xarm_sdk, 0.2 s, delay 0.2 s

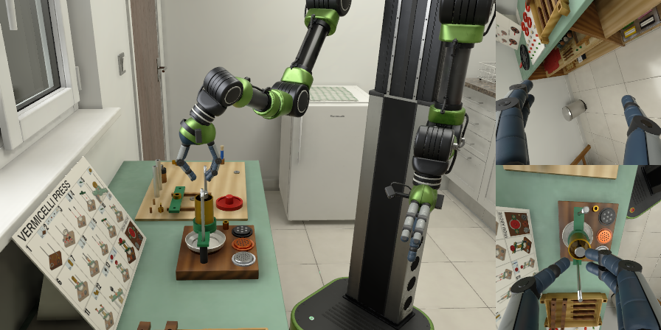R 687 -118 243, -4 3 -100, -85 53 5, 22, tips 0 -21 145, 12 18 146, -12 18 147. L 473 365 168, 67 24 -70, -66 -24 -71, 126, tips 0 75 145, 12 -74 147, -12 -74 147. Base. Camera 1292 731 683, -62 -69 -37, -74 67 1
right.set_servo_cartesian([686.7, -117.9, 243.0, 177.4, 0.1, -122.1])
right.set_gripper_position(148)
right.move_thumb(0.0, -20.9, 144.9)
right.move_index(11.5, 18.0, 146.4)
right.move_middle(-11.5, 18.3, 146.8)
left.set_servo_cartesian([473.1, 364.9, 167.7, -134.5, 0.1, -70.2])
left.set_gripper_position(850)
left.move_thumb(0.0, 75.1, 145.5)
left.move_index(11.5, -74.0, 146.6)
left.move_middle(-11.5, -73.9, 146.6)
base.move(0.0, 0.0, 0.0)

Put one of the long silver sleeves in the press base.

right.set_servo_cartesian([687.6, -209.4, 261.9, 177.5, 0.0, -129.7])
right.set_gripper_position(268)
right.move_thumb(0.0, -29.2, 144.8)
right.move_index(11.5, 27.9, 146.3)
right.move_middle(-11.5, 28.1, 146.7)
left.set_servo_cartesian([473.0, 364.7, 167.7, -134.5, 0.2, -70.2])
left.move_middle(-11.5, -74.4, 146.8)
